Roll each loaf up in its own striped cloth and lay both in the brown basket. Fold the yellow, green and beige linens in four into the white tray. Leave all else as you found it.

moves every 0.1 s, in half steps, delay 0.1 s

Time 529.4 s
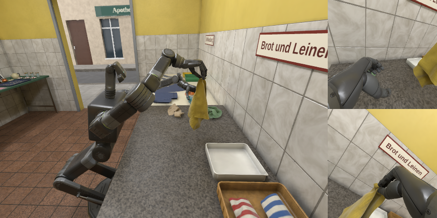C524 R551550469555583501583445499000t514539625i522549625m505550626r488547622l472549609e473556402 L552606534506565424401512503060t515491625i521416626m504416626r487415621l472413609e461608608

R490482495499492494500 L489492495494496503500
R492488495 L492496497
L496498500500498500500
hold
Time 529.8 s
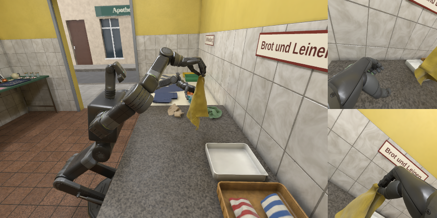C524 R550548468558582502582442503000t514539625i522549625m505550626r488547622l472549609e472556400 L550606534507563423401511500060t515491625i521416626m504416626r487415621l472413609e460608609

hold
hold
hold
R498498498 L498496496
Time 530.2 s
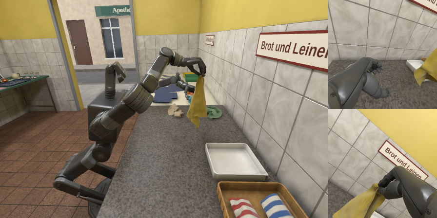C524 R550548468557582502582442503000t514539625i522549625m505550626r488547622l472549609e472556400 L550606534507563423401511500060t515491625i521416626m504416626r487415621l472413609e459607609

R500500498 L499496494
hold
R498498498
hold
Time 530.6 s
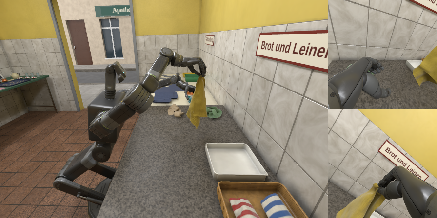C524 R550548468557582502582443503000t514539625i522549625m505550626r488547622l472549609e472556400 L550605533507563423401511500060t515491625i521416626m504416626r487415621l472413609e460607609

hold
hold
hold
hold
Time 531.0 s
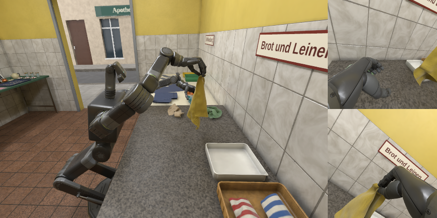C524 R550548468557582502582443503000t514539625i522549625m505550626r488547622l472549609e472556400 L550605533507563423401511500060t515491625i521416626m504416626r487415621l472413609e460607609

hold
hold
hold
hold
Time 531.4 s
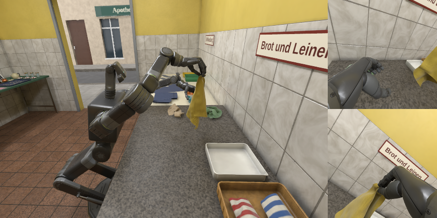C524 R550548468557582502582443503000t514539625i522549625m505550626r488547622l472549609e472556400 L550605533507563423401511500060t515491625i521416626m504416626r487415621l472413609e460607609

hold
hold
hold
hold
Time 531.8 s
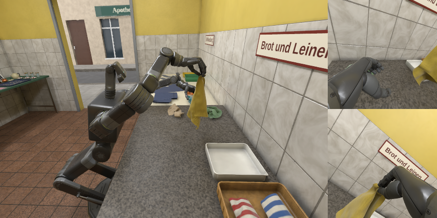C524 R550548468557582502582443503000t514539625i522549625m505550626r488547622l472549609e472556400 L550605533507563423401511500060t515491625i521416626m504416626r487415621l472413609e460607609

hold
hold
hold
hold
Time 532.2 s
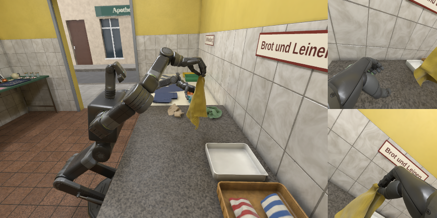C524 R550548468557582502582443503000t514539625i522549625m505550626r488547622l472549609e472556400 L550605533507563423401511500060t515491625i521416626m504416626r487415621l472413609e460607609

hold
hold
hold
hold
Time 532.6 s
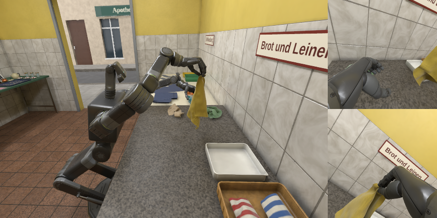C524 R550548468557582502582443503000t514539625i522549625m505550626r488547622l472549609e472556400 L550605533507563423401511500060t515491625i521416626m504416626r487415621l472413609e460607609

hold
hold
hold
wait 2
R506498497500496500500 L498500498
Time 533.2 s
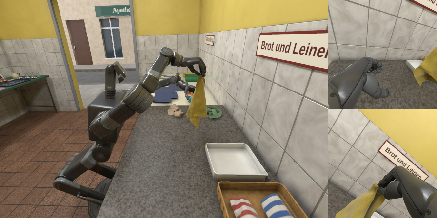C524 R550548468557582502582443503000t514539625i522549625m505550626r488547622l472549609e472556400 L550605533507563423401511500060t515491625i521416626m504416626r487415621l472413609e460607609

R516498498500492500500 L498502496
R526502497500488500500 L499504494
R530502497500484500500 L497504492500502500500
R530504497500484498500 L497504492
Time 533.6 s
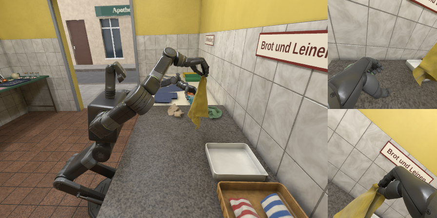C524 R556549468557582507581443510000t514539625i522549625m505550626r488547622l472549609e474559400 L550607533507563423401511500060t515491625i521416626m504416626r487415621l472413609e460608609

R526506497500484498500 L497504492
R523508496500484500500 L499504492502500500500
R521508496500484500500 L499504492
R519510496502482500500 L499504494
